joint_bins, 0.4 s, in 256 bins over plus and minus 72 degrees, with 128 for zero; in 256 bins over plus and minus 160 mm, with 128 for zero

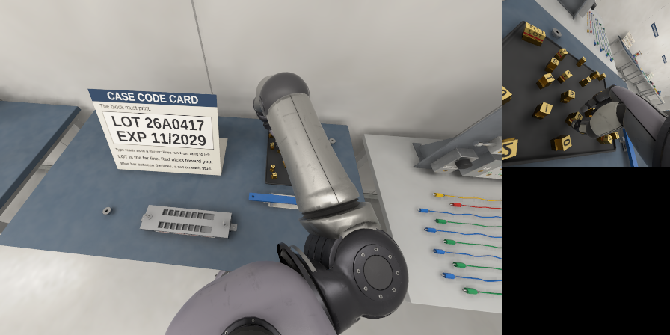R joints 107 7 -12 66 -15 -71 146, 470 -331 42, 0 1 -100, -88 -48 0, 10, tips 12 23 105, 13 55 106, 5 37 62, -8 34 55. Torso joints 837. Base. Head -25 59. Camera 113 -30 644, 46 -21 -86, -42 -91 0

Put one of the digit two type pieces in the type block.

126 128 128 126 128 129 128 7 128 132 128 128 123 128 128 128 128 128 128 128 128 128 128 128 128 128
